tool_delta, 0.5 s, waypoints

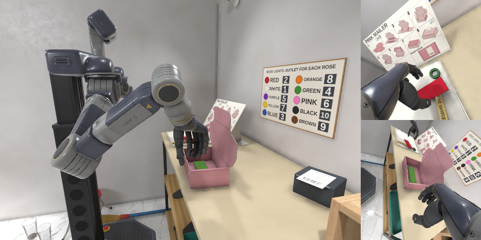R 13 213 491, 0 100 0, 47 0 88, 42, tips 15 18 124, 21 75 126, 4 75 126, -12 76 121, -27 77 109. L 52 302 1196, 3 100 -7, -93 0 -37, 64, tips 15 -7 125, 23 -86 125, 7 -86 125, -10 -40 66, -21 -39 59. Base. Camera 414, 0 21 98, 100 2 0

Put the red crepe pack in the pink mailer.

R500500500500500500499t500500500i500501500r500500500l500500500 L471490544500501494501t500499500i500500500m500500500r500500500l500500500 B500500500
